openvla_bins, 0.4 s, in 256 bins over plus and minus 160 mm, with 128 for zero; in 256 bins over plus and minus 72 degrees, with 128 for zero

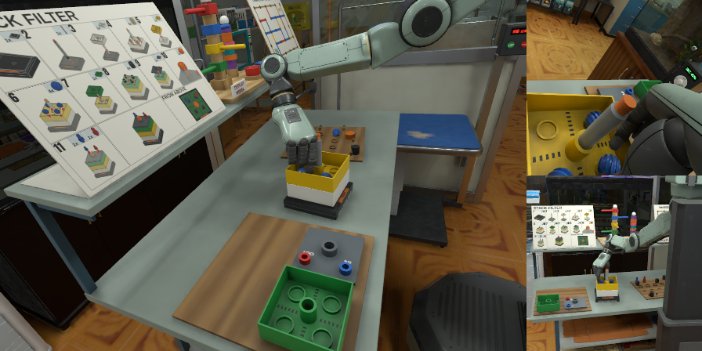R 108 -22 759, 12 85 51, 24 47 -85, 21, tips 21 28 149, 20 82 150, 8 54 76, -14 52 68. Base. Camera 494, -12 -86 -50

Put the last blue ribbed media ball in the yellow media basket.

125 104 114 129 123 136 42 127 129 128 127 129 128 128 127 135 128 126 134 128 128 128
